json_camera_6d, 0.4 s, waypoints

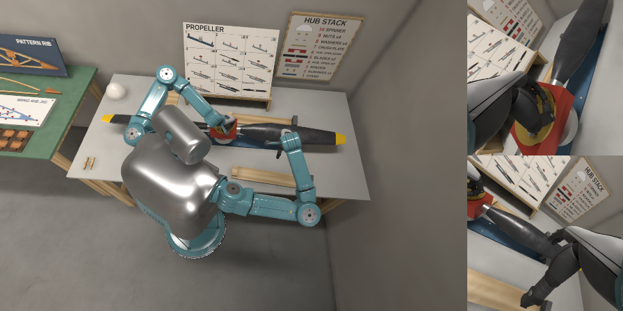R 229 -51 1067, -4 47 88, 31 -83 46, 96, tips 15 -22 118, 21 115 118, 4 117 120. L -30 -148 1248, -5 47 88, -60 69 -40, 1, tips 18 -35 106, 20 -57 107, 7 -44 66. Base. Camera 1199, 4 -47 -88
{"right": {"position": [0.229, -0.051, 1.067], "rotation": [-0.949, -0.296, 0.111, 0.313, -0.831, 0.459], "gripper": 0.096, "thumb": [0.015, -0.022, 0.118], "index": [0.021, 0.115, 0.118], "middle": [0.004, 0.117, 0.120]}, "left": {"position": [-0.030, -0.148, 1.248], "rotation": [0.801, 0.544, -0.250, -0.597, 0.694, -0.402], "gripper": 0.001, "thumb": [0.018, -0.035, 0.106], "index": [0.020, -0.057, 0.107], "middle": [0.007, -0.044, 0.066]}, "base": [0.000, 0.000, 0.000]}

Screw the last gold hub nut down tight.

{"right": {"position": [0.230, -0.050, 1.067], "rotation": [-0.949, -0.296, 0.111, 0.313, -0.831, 0.459], "gripper": 0.096, "thumb": [0.015, -0.023, 0.118], "index": [0.021, 0.115, 0.118], "middle": [0.004, 0.117, 0.120]}, "left": {"position": [-0.028, -0.147, 1.247], "rotation": [0.117, 0.881, -0.459, -0.992, 0.080, -0.100], "gripper": 0.000, "thumb": [0.019, -0.042, 0.102], "index": [0.020, -0.050, 0.103], "middle": [0.007, -0.044, 0.064]}, "base": [0.000, 0.000, 0.000]}
